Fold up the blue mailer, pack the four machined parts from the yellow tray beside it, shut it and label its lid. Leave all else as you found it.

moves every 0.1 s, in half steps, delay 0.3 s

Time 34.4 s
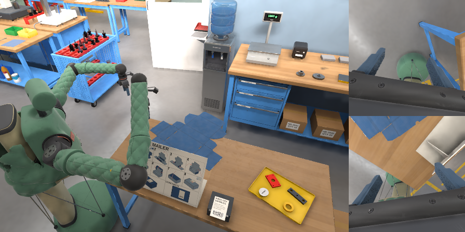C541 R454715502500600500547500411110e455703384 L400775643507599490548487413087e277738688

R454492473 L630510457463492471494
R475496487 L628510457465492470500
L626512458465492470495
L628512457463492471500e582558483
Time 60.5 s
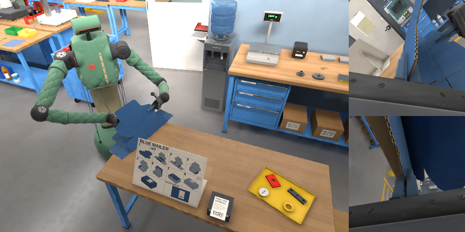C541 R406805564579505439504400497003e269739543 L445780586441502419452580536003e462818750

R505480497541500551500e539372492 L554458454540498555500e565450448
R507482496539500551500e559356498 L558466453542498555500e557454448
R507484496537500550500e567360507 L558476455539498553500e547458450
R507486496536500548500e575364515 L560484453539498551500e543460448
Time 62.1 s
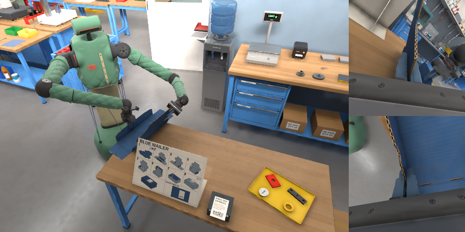C541 R414796559499600501579502438003e298691545 L483769556441505419428451550003e494790723

hold
hold
hold
L496496503500500500521
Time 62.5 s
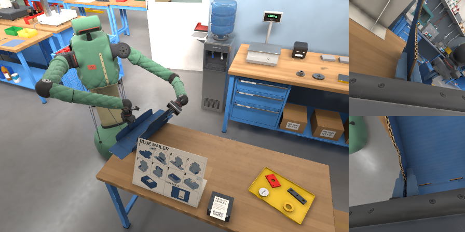C541 R414796559499600501579501438003e299691545 L483769557441505419428451549003e494790723

hold
hold
hold
L501496504
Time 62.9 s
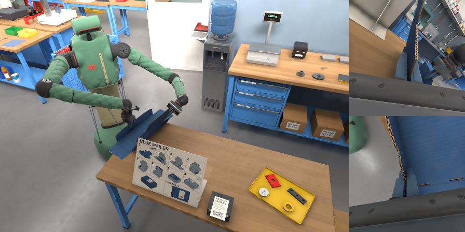C541 R414796559499600501579501438003e299691545 L483769557441505419428452550015e494790724

L521496532502502502500
L545494568504502501500
L564498593511498504500e516466576
L567506597520492508493e524444587
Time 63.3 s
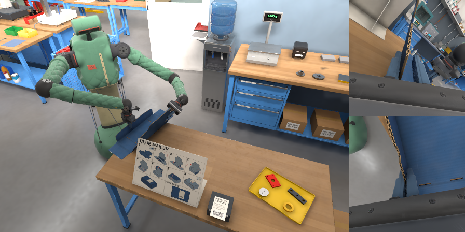C541 R414796559499600501579501438003e299691545 L483769557441505419428451550024e494790724

L553522571538486517500e540412574
L530538539558480525487
L515546515569476529500
L510552508571476528484
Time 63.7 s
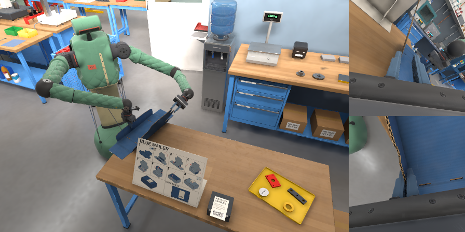C541 R414796559499600501579501439003e299691545 L497770575443512418429443541024e498782740

L507554503571476528500
L500556500569476527482
L483566489564476526500
L465580481558480523500
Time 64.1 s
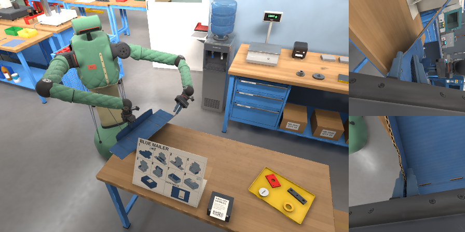C541 R414796559499600500579501439003e299691545 L500781578451540422441420496008e509756747

L447578470536488515500
L441562469515494505500
L447524492
L457486517500498498500
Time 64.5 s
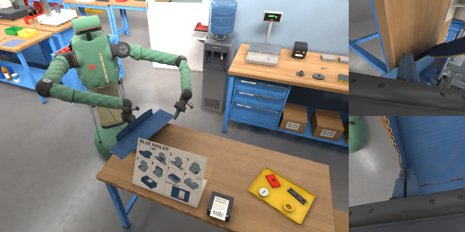C541 R414796559499600501579501439003e299691545 L496796575453563438459422452000e513751737

L461466530497494495500
L455470528498492492500
L451476518498490490500
L447480511498488488500
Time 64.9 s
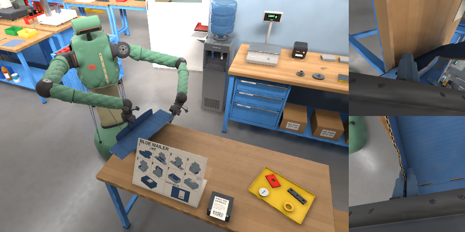C541 R414796559499600501579502439003e299690545 L486800575454564439460423449000e512755734

L447484501499488486500
L447486490502486481500
L445490483504486479500
L446494476502486479500e493538448
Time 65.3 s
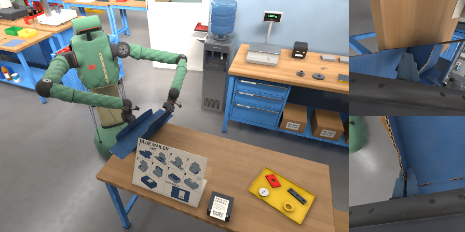C541 R414796559499600500579501439003e299691545 L476796578464567434459426447000e513749739

L450500474504488481500
L453502469507490482500
L466508462506492480500
L476510454506492478500
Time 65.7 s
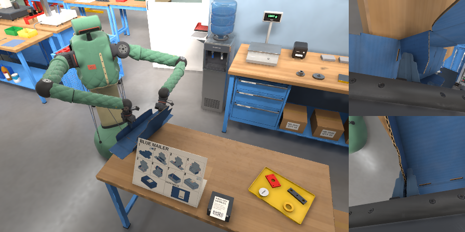C541 R414796559499600501579501439003e299691545 L466795574481572433454433441000e513752733

L490508449506492480500
L499504447507494484500
L505502454505496487500
L504498469504496489500
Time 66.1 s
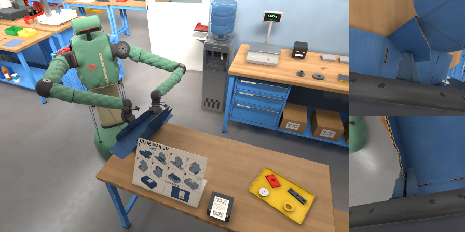C541 R414796559499600501579501439003e299691545 L460797566496576435449443436000e510762720

L500474500
L496448531
L492428561500502502500e522456536
L486422580504506507500e527442552
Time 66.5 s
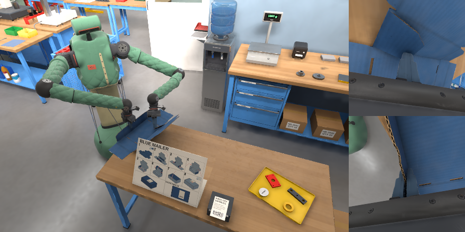C541 R414796559499600501579501439003e299691545 L461797557505579438447450432000e507768707

L479432596510514518500e529432574
L471448610514522530500
L467466619518526537500
L461480620516526540500
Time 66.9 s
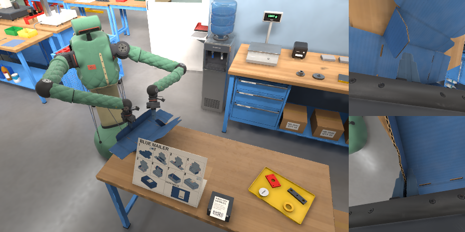C541 R414796559499600500579501439003e299691545 L459784570501580439447449432000e511759715

L459498619512520530500
L455518609508512519500
L450550576
L446578536
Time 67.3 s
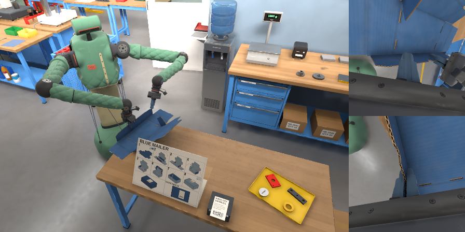C541 R414796559499600501579501439003e299691545 L452778595471582451449443435000e515742736

L452582496502502502500
L463570477
L480542480
L490514492
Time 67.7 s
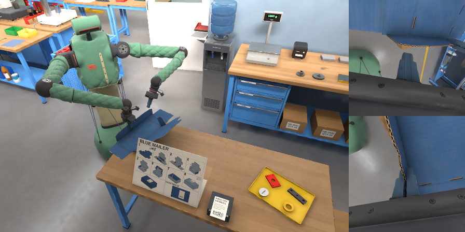C541 R414796559499600500579501439003e299691545 L443790607465582454450442436000e515735747

hold
hold
L520504500
L540514496
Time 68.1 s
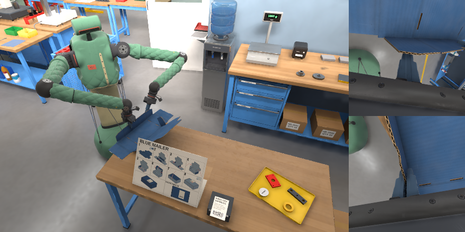C541 R414796559498600501579502439003e299691545 L439798604465582455450443435000e514745742

L547518490
L543516483
L532508467
L523504450
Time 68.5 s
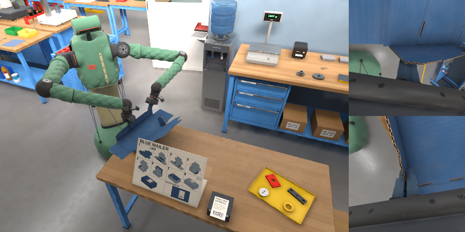C541 R414796559499600501579501439003e299691545 L445800603465582455450443435000e514744743

L506500442e495550444
L496498440
L494496440
L493496444
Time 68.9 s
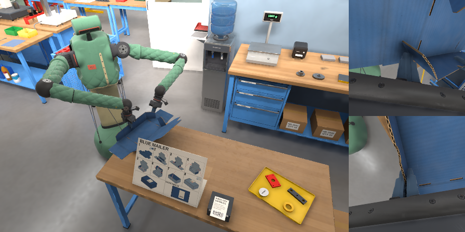C541 R414796559499600501579501438003e299691545 L451802595464582455450442436000e513747740

L477496456
L458496466
L447496482
L444496495
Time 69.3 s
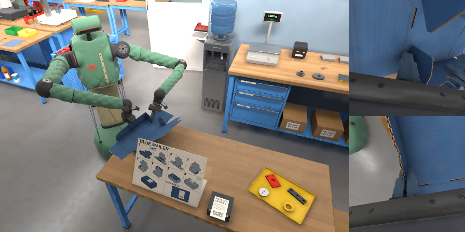C541 R414796559499600501578501438003e299691545 L450802583464582455450443435000e512756728

L449494502
L464488505
L491464518
L515440532500502500510
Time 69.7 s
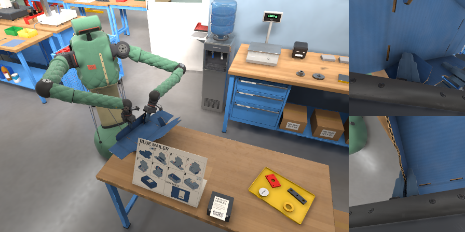C541 R414796559499600501579501438003e299691545 L440802580465582455450443435000e510763720

L532420538501514494509
L540414537502528487526
L539430519504548479500
L533456499505562473534
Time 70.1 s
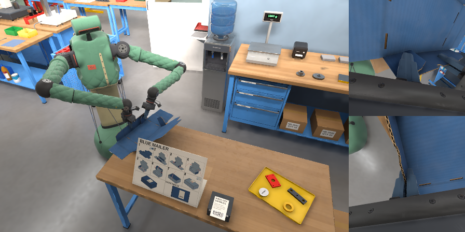C541 R414796559499600501579501438003e299691545 L440794584465582455448443436006e511760722

L526472487504570469500
L523480485504572469518
L523482483506572468500e495500417
L523484481506570468517e496494419
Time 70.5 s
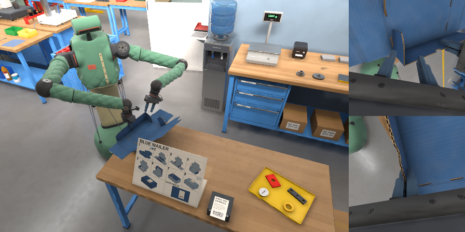C541 R414796559499600500579501438003e299691545 L448782587465589470421455459043e514752720

L521484481506570468500e492498420
L521486481503570467516e491496424
L521486481503568467500
L519486484504564471508
